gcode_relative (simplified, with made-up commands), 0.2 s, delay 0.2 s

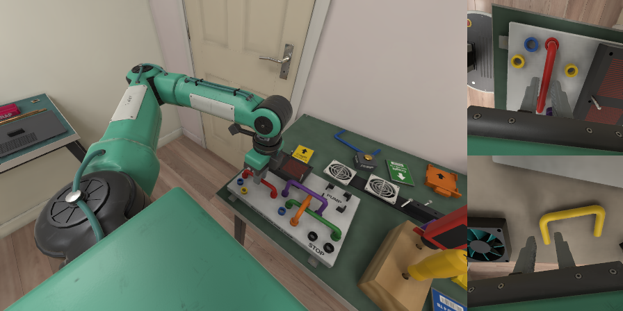R 409 -485 38, -25 -8 -97, 32 -95 0, 28. L 395 209 66, -1 0 -100, 100 2 -1, 19. Base. Camera 113 54 476, 51 48 -71, 68 -73 0

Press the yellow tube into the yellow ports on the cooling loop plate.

T1 G91 G1 X-0.1 Y0.1 Z-9.0
T2 G91 G1 X-0.1 Y-0.2 Z18.7
